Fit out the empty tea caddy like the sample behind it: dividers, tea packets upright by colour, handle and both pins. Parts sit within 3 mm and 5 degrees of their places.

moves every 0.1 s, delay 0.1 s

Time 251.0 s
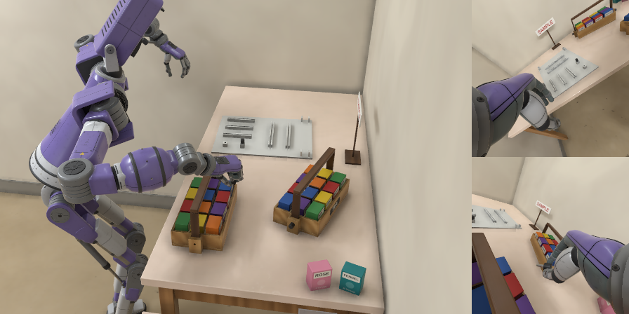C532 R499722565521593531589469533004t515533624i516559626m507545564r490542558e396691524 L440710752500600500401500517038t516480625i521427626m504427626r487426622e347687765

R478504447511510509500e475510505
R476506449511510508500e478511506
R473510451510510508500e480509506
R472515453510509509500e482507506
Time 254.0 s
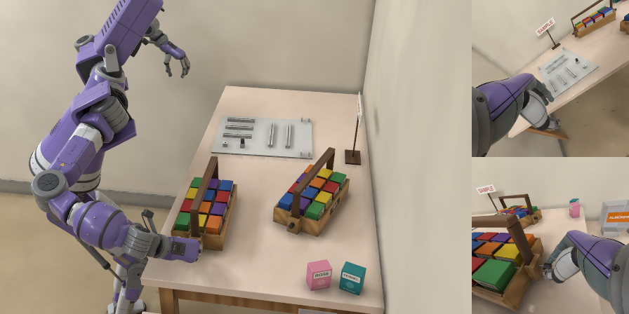C532 R471755530512574566598500483004t515533624i516559626m507545564r490542558e377705532 L440710752500600500401500517038t516480625i521427626m504427626r487426622e347687765

R501500505
R501500505
R501500505
R501500505
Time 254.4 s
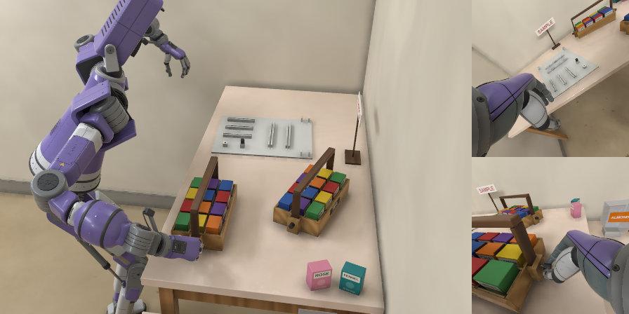C532 R472755532511574566598500483004t515533624i516559626m507545564r490542558e376704532 L440710752500600500401500517038t516480625i521427626m504427626r487426622e347687765

R500500504
R500499503
R501499502
hold
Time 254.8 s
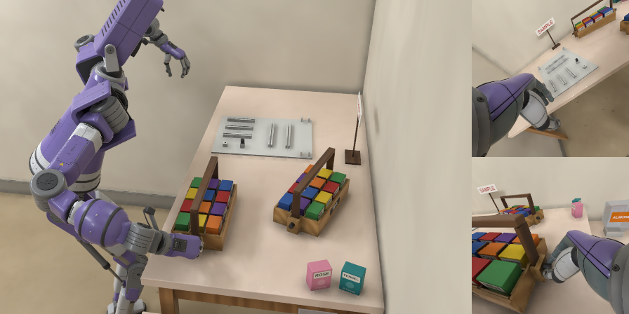C532 R472755534511575566598500483004t515533624i516559626m507545564r490542558e376704532 L440710752500600500401500517038t516480625i521427626m504427626r487426622e347687765

R500500501
hold
hold
Rt501504499i501496499
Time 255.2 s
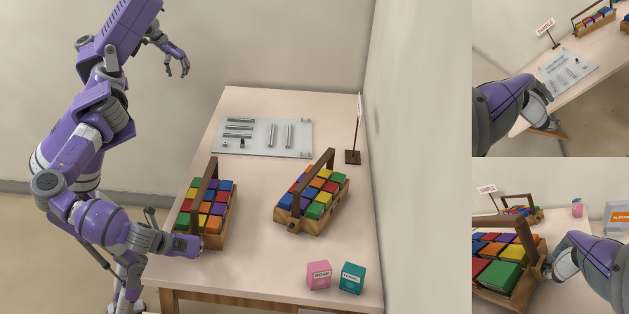C532 R472755534511574566598500483004t515533624i516559626m507545564r490542558e376704532 L440710752500600500401500517038t516480625i521427626m504427626r487426622e347687765

Rt500499500i500499500
Ri500501500
Rt500498500i500502500
Rt500498500i499502500
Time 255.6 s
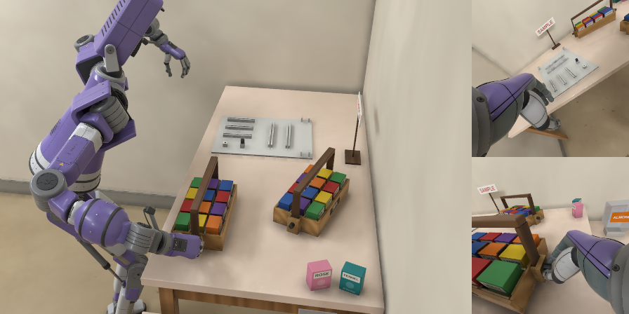C532 R472755534511574566598500483006t515532624i516560626m507545564r490542558e376704532 L440710752500600500401500517038t516480625i521427626m504427626r487426622e347687765

Rt500497500i499503500
Rt500494500i499509500m500500502r500499503
Ri500507499r500499505
Rm500497505r500499506
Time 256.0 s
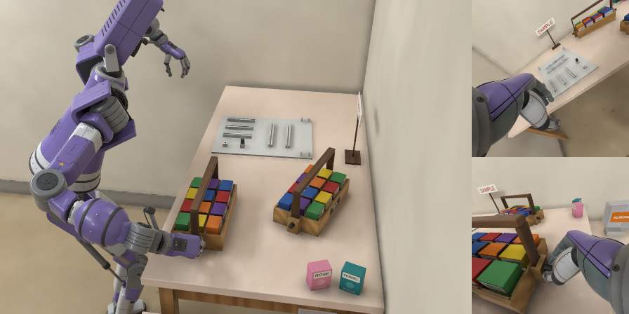C532 R472755534511574566598500483013t514527624i515566626m507545565r490541559e376704532 L440710752500600500401500517038t516480625i521427626m504427626r487426622e347687765

Ri500501500m500498505r500499505
Rm500500503
Rm500500502r500500502
Rm500500502r500500501
Rm500500502
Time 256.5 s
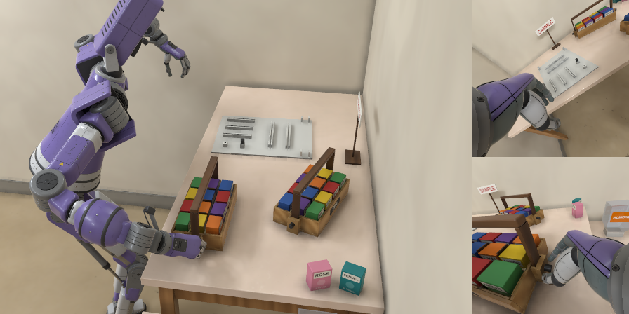C532 R472755534511574566598500483016t514525624i515569626m507543571r490540566e376704532 L440710752500600500401500517038t516480625i521427626m504427626r487426622e347687765

R500500496m500500502
R499500490m500500502
R495499488m500500502
R489499491
R487499497m499501501
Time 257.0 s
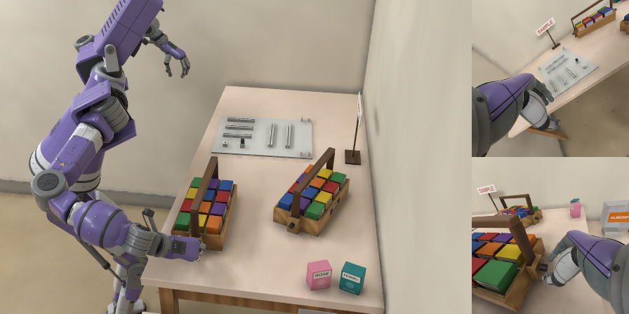C532 R471755531512574566598500483016t514525624i515569626m507542573r490540566e376704532 L440710752500600500401500517038t516480625i521427626m504427626r487426622e347687765

R487499502
R491499504
R497499503
R500500502
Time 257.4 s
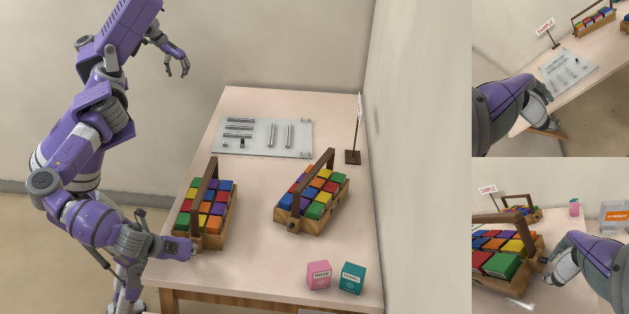C532 R466755531512575566598500483016t514525624i515569626m506543574r490540566e372704534 L440710752500600500401500517038t516480625i521427626m504427626r487426622e347687765

hold
R500500502
hold
Ri500499499
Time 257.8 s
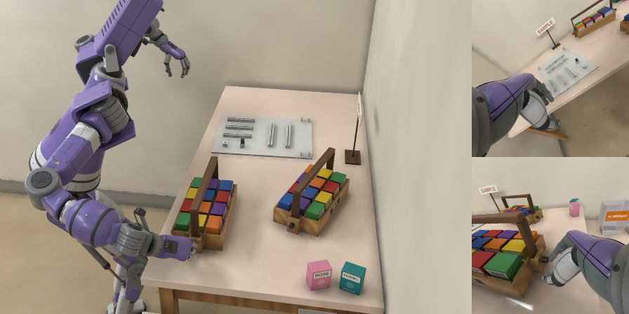C532 R466755531512575566598500482016t514525624i515569626m506543574r490540566e372704534 L440710752500600500401500517038t516480625i521427626m504427626r487426622e347687765

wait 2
Ri500498500 Lt500501500i500499500m500501499
Lt499507501i499491502m500509495r500505498
Lt499519501i497479501m501525477r501520486
Lt500527499i495473499m501526462r502531467
Lt500525497i498478497m499519460r503528453
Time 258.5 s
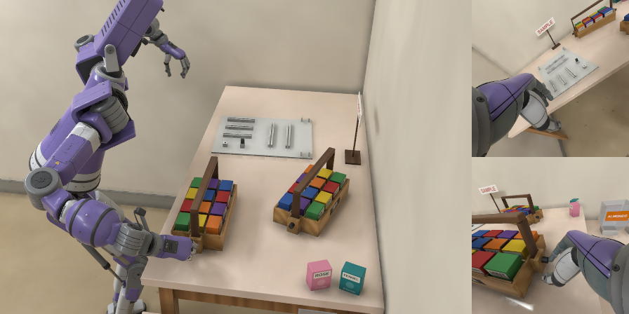C532 R466755531512575566598500482016t514525624i515568625m506543574r490540566e372704534 L440710752500600500401500517045t515487626i520417628m506438618r488434618e347687765

Li498484496r502513460
Ri501499500 Li498494498m501500488
Li497498499m501500493r500500492
Ri501498500 Lr500500497
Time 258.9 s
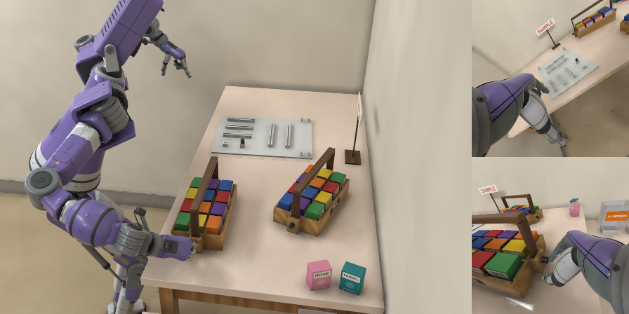C532 R466755531512575566598500482016t514525624i515568625m506543574r490540566e372704534 L440710752500600500401500517071t515511623i517396625m505456578r490460568e347687765

hold
hold
hold
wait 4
R499500497 L508500492503500499500t500489502i500505502
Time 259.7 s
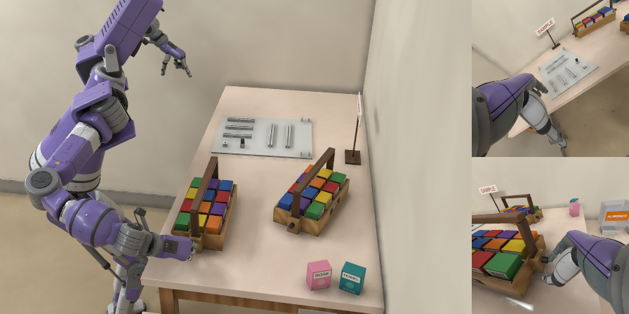C532 R466755531512575566598500482016t514525624i515568625m506543574r490540566e372704534 L440710752500600500401500517072t515512623i515394624m506456574r490460566e347687765

R499499492 L517500483506501499500t500484502i500511502
R499493489498498499500i499500500 L527505474508502498500t500484501i500511501
R499484490496495499500i499501500 L534511468510501497500t500489500i500512500
R500470493493492498500 L536515465512501497500t500490500i500510500
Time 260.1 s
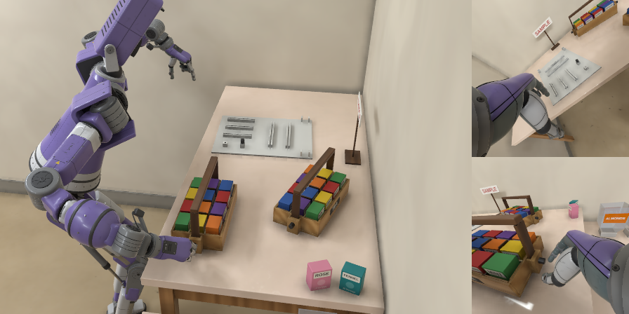C532 R465752528511576565599499485015t514525624i515567625m506543574r490540566e372704533 L449712744502600509402500519050t515496625i515406626m506456574r490460566e354684769

R501458497489489497500i500501500 L537516464512502497500t500488500i500512500
R503453504488487498500 L537517464512502497500t500486500i500512500
R505451511488487498500 L537518463512502496500i500511500
R508454519488487497500 L537518464512502496500t500492500i500511500e573492493
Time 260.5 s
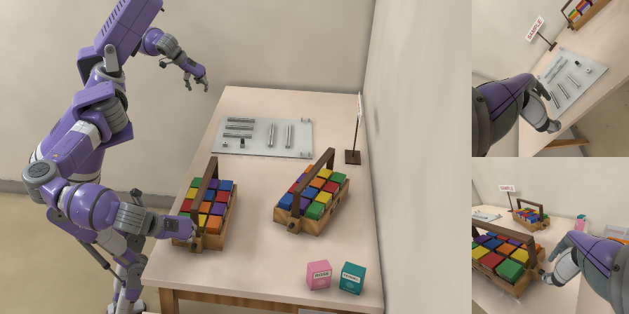C532 R466734527504585553600495502016t514525624i515569625m506543574r490540566e373696531 L465719729506596527402500521029t515482625i515420625m506456574r490460566e380679774

R509458526488486497500e505488496 L536518465512502497500t501494499i501510499m500500499r500500499
R511464533488486497500 L536519466513502497500t500501500i500502500m500500501r499500500
R513469539488487497500 L537521465513502496500t500498499i500504499m500500501r499500500
R513475543488487497500 L537520465512502496500t501485496i501515496m500500498r500500498
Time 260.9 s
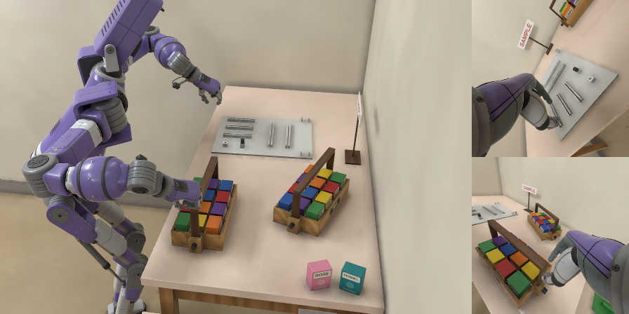C532 R470716541499594534596492525016t514525624i515569625m506543574r490540566e377688528 L483728713512588546403501524020t515478624i515429625m506456574r489460566e419678764

R514481546488486497500 L536521465512502497500t500499500i500501500m500500499r501500500e558508460
R515486548488486497500 L535523465513501497500t501494499i501505499r501500499e553507456
R515490548488487497500 L535523467513502496500t499508502i499492502m500500502r500500501
R514493548489487497500 L534525468512502496500r500500501
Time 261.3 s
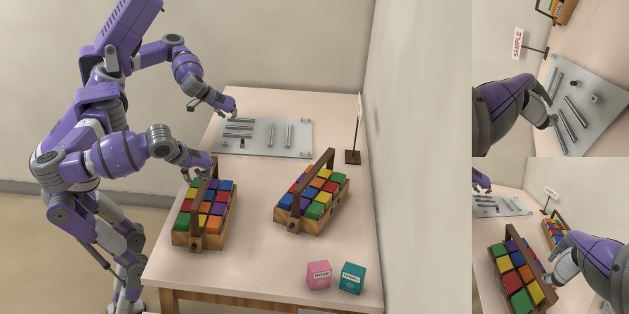C532 R477710561498599514589496546016t514525624i515569625m506543574r490540566e388683525 L499737698517577561404500527010t515471623i516435624m506456573r490460565e443683745

R513497545489488497500e537496494 L530527472511502497500m500500501
R510501535491491498500 L521526480509501498500
R507504524494493498500 L512522489506501498500
R503504512 L505513497503501499500
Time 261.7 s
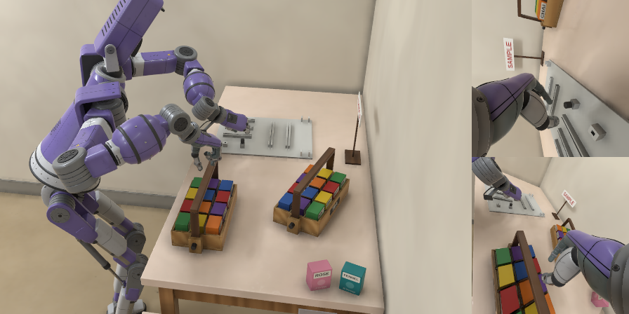C532 R481709575499600501582500557016t514525624i515569625m506543574r490540566e399681523 L508746690520569570404500528018t515476624i515430625m506456574r490460566e451688732

L501504500
hold
hold
R500500500 L500507501501500500500t501497500i500501500
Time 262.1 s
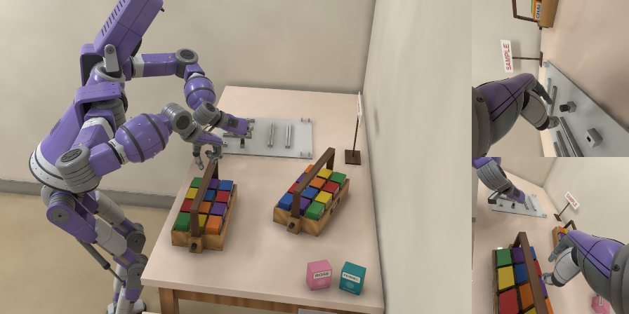C532 R481710577500600500581500559016t514525624i515569625m506543574r490540566e402681523 L509748689521568571404500529018t515476624i515430625m506456574r490460566e452690730

L500514501t501496500i500504500
L500516500e501506496
L501514500t501491498i501507498m500500499r500500499
L500509500t500499500i500501500m499500500r499500500
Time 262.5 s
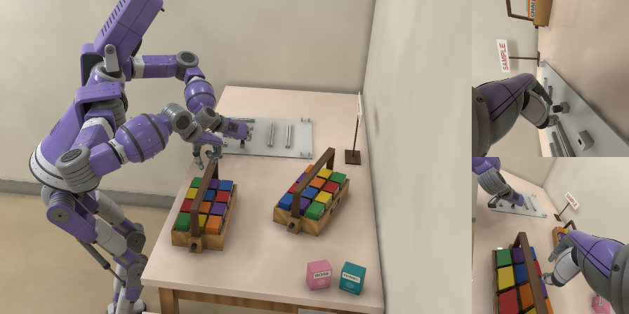C532 R481710577500600500581500559016t514525624i515569625m506543574r490540566e402681523 L509754689521567571404500529013t515473624i515434625m506456574r490460566e452692729

L500504500t500493498i500507498m500500499r500500499
Lt501486496i502514496m500500497r500500497
L500500500t500501500i500499500m501500500r500500501
Lt499506502i499494502m500500501
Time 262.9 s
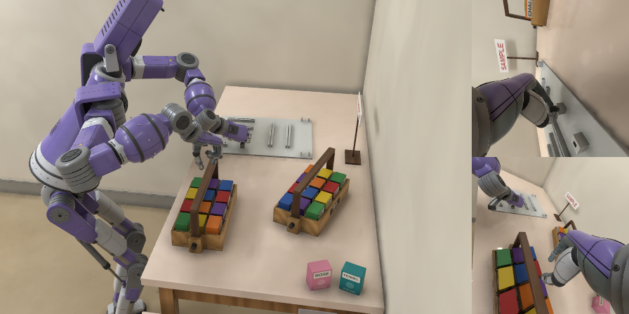C532 R481710577500600500581500559016t514525624i515569625m506543574r490540566e402681523 L509755689521567571404500529003t516466623i516440623m506456572r490460564e452694728

Lt499508502i498493502r500500502
Li499496501
Lt500497500i500501500
Lt500493500i500505500
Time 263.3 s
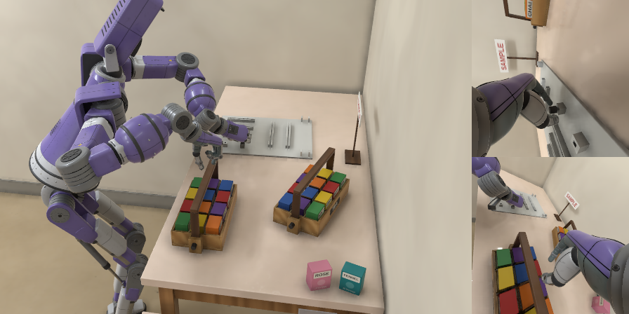C532 R481710577500600500581500559016t514525624i515569625m506543574r490540566e402681523 L509755689521567571404500529014t515473625i515433625m506456574r490460566e452694728

Li500505500
Lt500494500i500505500
Lt500495500i501505500
Lt500499500i500502500
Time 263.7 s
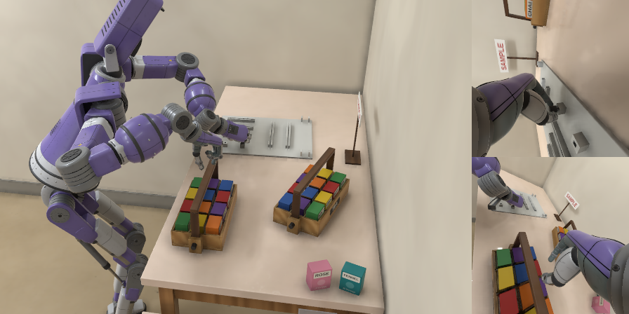C532 R481710577500600500581500559016t514525624i515569625m506543574r490540566e402681523 L509755689521567571404500529004t515466625i515438626m506457574r490460566e452694728

Lt501495498i501506498m500500499r500500499
Lt501493497i501508497m500500497r500500497
Lt501492497
Lt501491498i501508498m500500497r500500497
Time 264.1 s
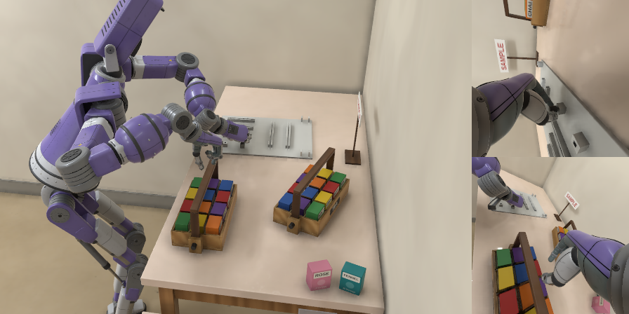C532 R481710577500600500581500559016t514525624i515569625m506543574r490540566e402681523 L509755689521567571404500529003t515466624i516440625m506456572r490460564e452694728

Lm500500497r500500497
Lm500500497
Lm500500497r500500497
L500498500
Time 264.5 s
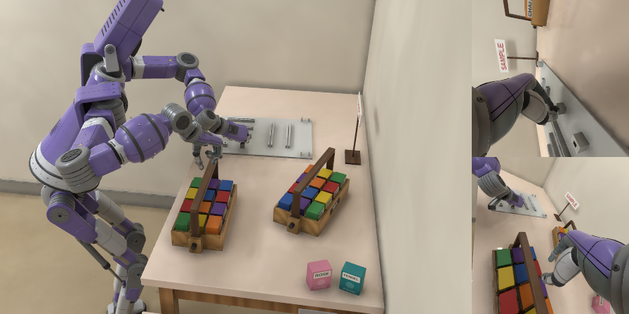C532 R481710577500600500581500559016t514525624i515569625m506543574r490540566e402681523 L509755689521567571404500529003t515465625i515439626m506456569r490460561e452694728

L500490500m500500497r500499498
L500480500
L500477500
L500479500m500499498r500499499
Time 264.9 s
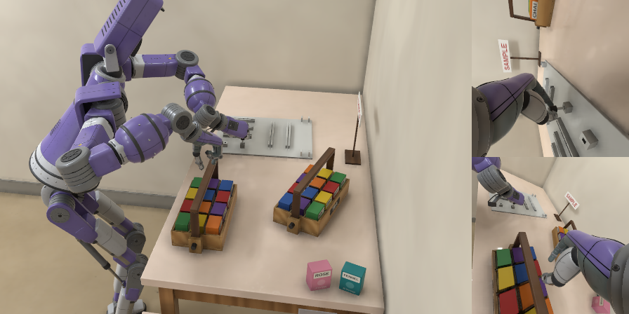C532 R481710577500600500581500559016t514525624i515569625m506543574r490540566e402681523 L509750689521567571404500529003t515465625i515439626m506456566r490459559e452691729

L500488500
hold
hold
L496501489492500502500e500500501
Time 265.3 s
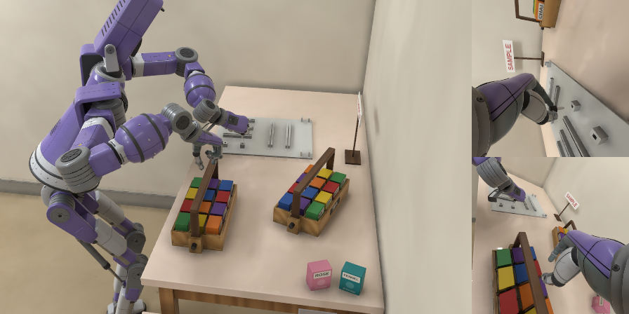C532 R481710577500600500581500559016t514525624i515569625m506543574r490540566e402681523 L509745689521567571404500529003t515465625i515439626m507455564r490458558e452689730

L491502478483499504500e498503504
L488503471476498505500e496508506
L486505466472498506500e494514508
L485507464470498507500e493517508
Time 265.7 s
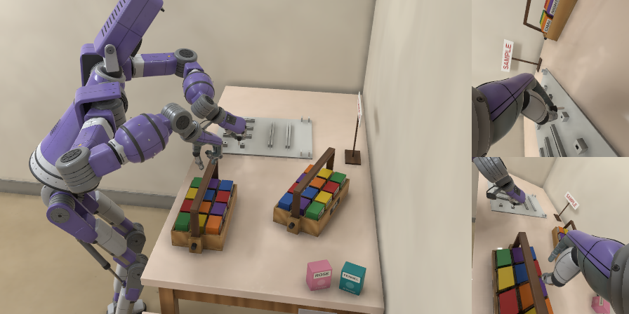C532 R481710577500600500581499559016t514525624i515569625m506543574r490540566e402681523 L505747679516585551404502527003t515465625i515439626m507455564r490458558e451690731

L486506464470498507500e492518508
L486506465470498507500e491521508
L485508464470498507500e490524508
L485508464470498507500
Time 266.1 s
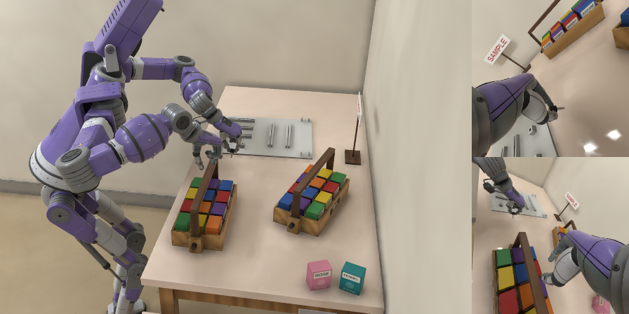C532 R481710577500600500581500559016t514525624i515569625m506543574r490540566e402681523 L498751661505599510403503523003t515465625i515439626m507455564r490458558e448698734

L486507465470498506500
L486508465470498506500
L486509464470498507500
L488508464471498507500e483532498
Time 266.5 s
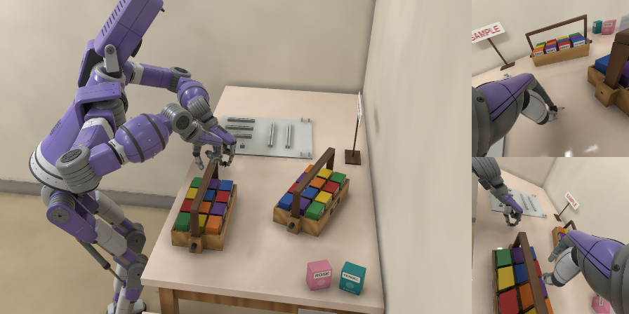C532 R481710577500600500581500559016t514525624i515569625m506543574r490540566e402681523 L491754642494592461402502518003t515465625i515439626m507455564r490458558e441714736

L489508464472498506500e483532494
L491506469479498504500e488527490
L494503476488499502500
L497501486495500501500
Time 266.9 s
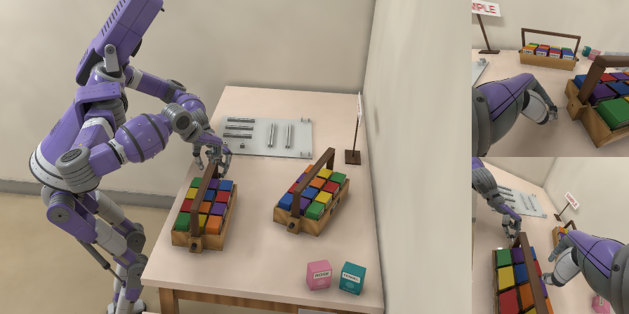C532 R481710577500600500581500559016t514525624i515569625m506543574r490540566e402681523 L487756629490576436401500516003t515465625i515439626m507455564r490458558e437724733

hold
hold
hold
L500500499499500500500
L499501497498499500500
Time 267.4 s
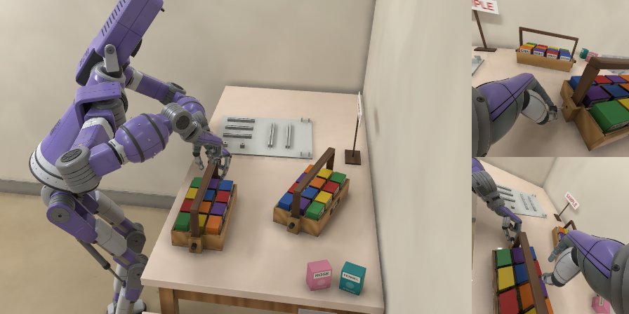C532 R481710577500600500581500559016t514525624i515569625m506543574r490540566e402681523 L486756626490574434401500516003t515465625i515439626m507455564r490458558e436726731

L499501497
L499500497
L500499496
L500500496
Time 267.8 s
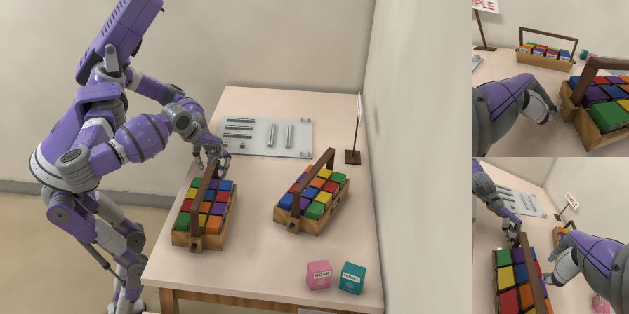C532 R481710577500600500581500559016t514525624i515569625m506543574r490540566e402681523 L486756625490573432401501515003t515465625i515439626m507455564r490458558e436727731

L500500497
L499500498
hold
L500500499
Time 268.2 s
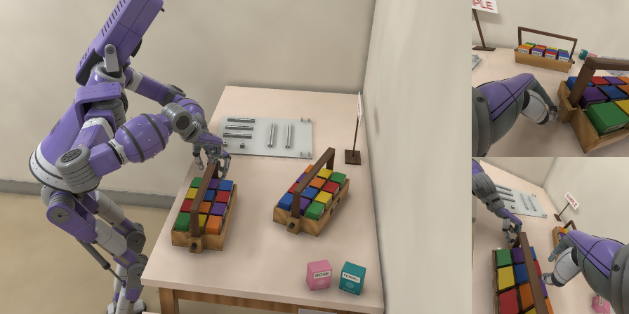C532 R481710577500600500581500559016t514525624i515569625m506543574r490540566e402681523 L486756624490573432401500515003t515465625i515439626m507455564r490458558e436728729

hold
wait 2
L500500499
L499500497
L499500496
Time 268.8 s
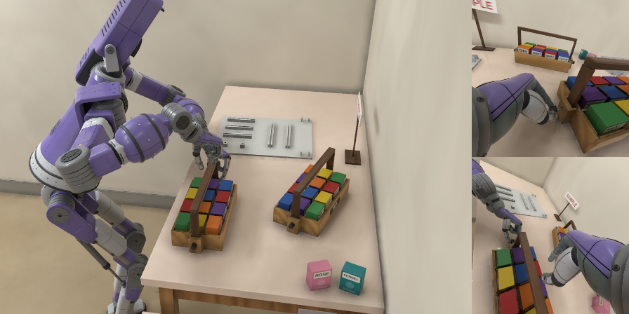C532 R481710577500600500581500559016t514525624i515569625m506543574r490540566e402681523 L486756623490573432401501515003t515465625i515439626m507455564r490458558e437728729

L499500495
L499500495
L499500495
L500500496
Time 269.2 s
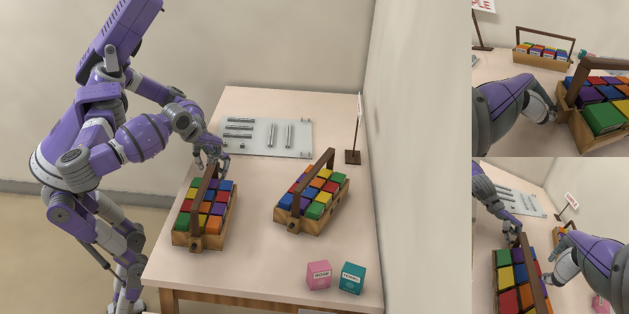C532 R481710577500600500581500559016t514525624i515569625m506543574r490540566e402681523 L486756621490573432401501515003t515465625i515439626m507455564r490458558e437728727

L500500496
hold
hold
L500500500
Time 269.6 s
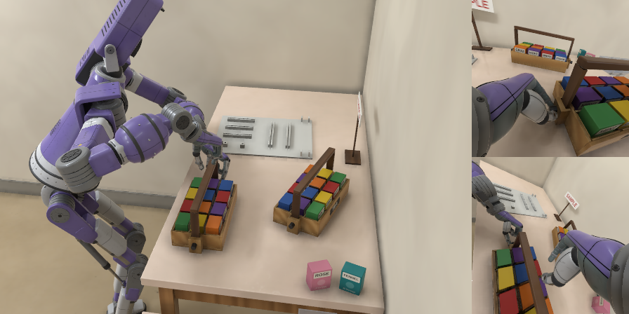C532 R481710577500600500581500559016t514525624i515569625m506543574r490540566e402681523 L485756620490573432401500515003t515465625i515439626m507455564r490458558e437729726

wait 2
Lt500496499i501504499
Lt500499500i500501500
Lt500501500i500499500
Lt500502500i499498500
Lt500502500i499498500
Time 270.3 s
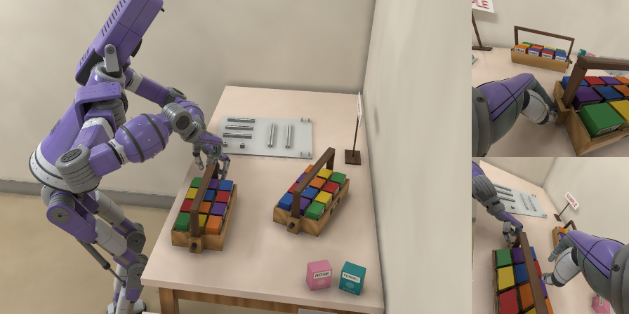C532 R481710577500600500581500559016t514525624i515569625m506543574r490540566e402681523 L485756620490573432401501515005t515466625i515438626m507455564r490458558e437729726

Lt500503500i499497500
Lt500508500i500493500m500500502r500501503
Li500495499m500503504r500501505
Lt500505499m500502505r500501506
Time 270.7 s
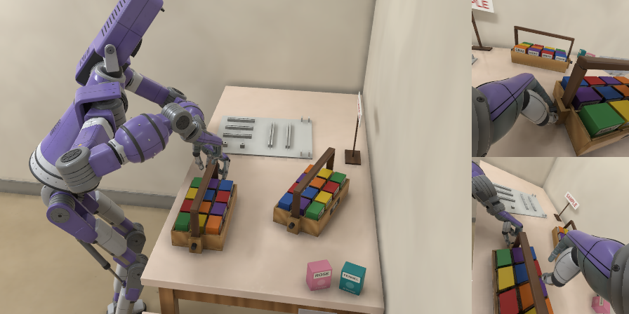C532 R481710577500600500581500559016t514525624i515569625m506543574r490540566e402681523 L485756620490573432401501515010t515470625i515435626m507455564r490458558e437729726

Lm500500503r500501505
Lm500500502
Lm500500502r500500502
Lm500500502
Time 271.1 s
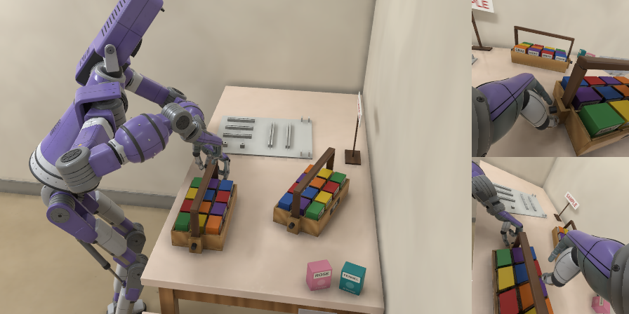C532 R481710577500600500581500559016t514525624i515569625m506543574r490540566e402681523 L485756620490573432401501515016t515475624i515431625m507457570r490460566e437729726

Lm500500502
L500500503m500500502
L502500510m500500502
L500499513m500500502
L494499512m500500502
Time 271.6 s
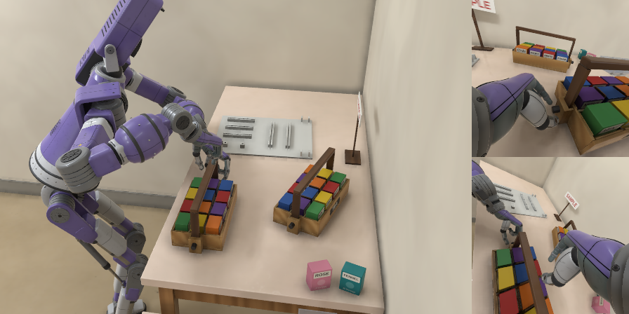C532 R481710577500600500581500559016t514525624i515569625m506543574r490540566e402681523 L486756622490573432401501515016t515475624i515431625m507457572r490460566e437729727

L489498507m499499502
L489498502
L491499498
Le501499500
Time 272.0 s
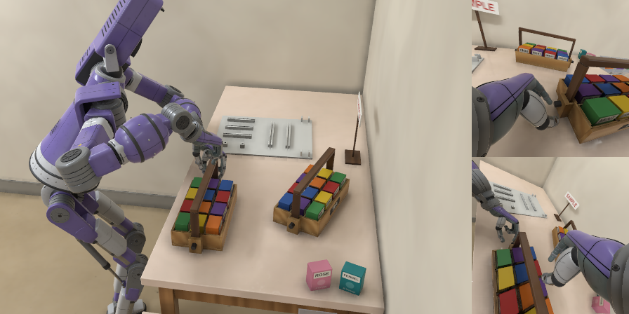C532 R481710577500600500581500559016t514525624i515569625m506543574r490540566e402681523 L482755625490573432401501515016t515475624i515431625m506457574r490460566e434729731

L499500498
L500500498
hold
hold
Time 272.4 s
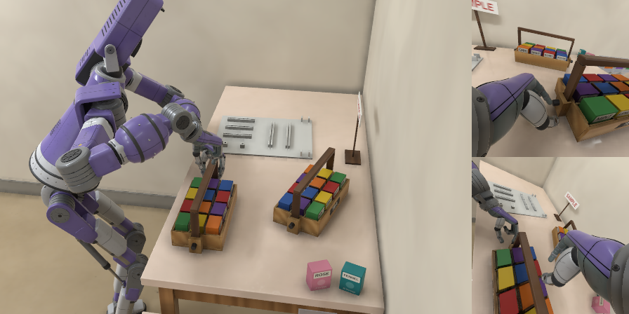C532 R481710577500600500581500559016t514525624i515569625m506543574r490540566e402681523 L481755624490573432401501515016t515475624i515431625m506456574r490460566e434729731

Li500501500
L500500499
L500500498
Li500501501
L499500498i500501501
hold
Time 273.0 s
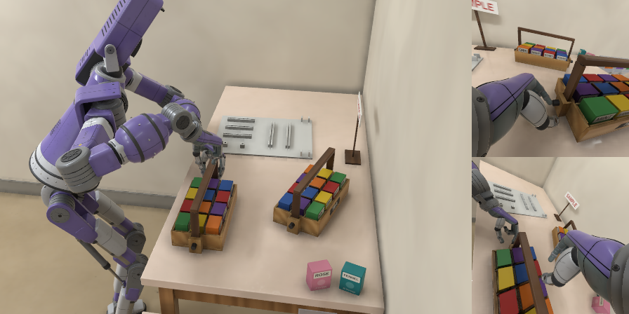C532 R481710577500600500581500559016t514525624i515569625m506543574r490540566e402681523 L481755624491573432401501515016t515475624i515432625m506456574r490460566e435729730

hold
hold
R500488499 L500501502
R500475499 L501500509
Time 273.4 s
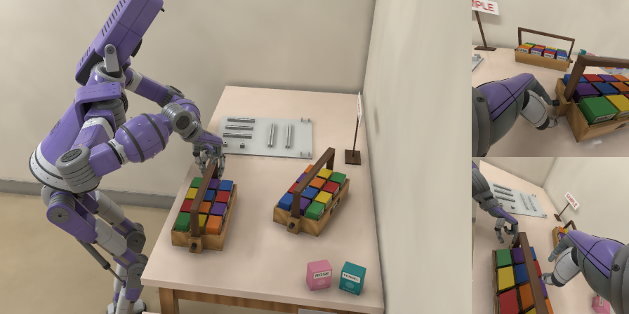C532 R481710577500600500581500559016t514525624i515569625m506543574r490540566e402681523 L481755624491573432401501514016t515475624i515432626m506456574r490460566e435729730

R500465500 L503498521502501500500i500501499
R501462501 L505495533504501499500i500500499
R501466501 L505490543506500499500e494475533
R500476500 L503486549507500499500e491469536
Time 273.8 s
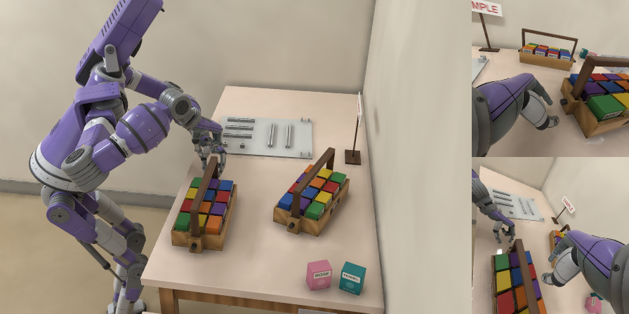C532 R481695577501600500581499559016t514525624i515569625m506543574r490540566e409680524 L482754634491576435401501515016t515475624i515432625m506456574r490460566e432722741

R500488500 L501484551508500499500
R500496500 L499483551508500499500
L496483550508501499500
L494482549509501499500
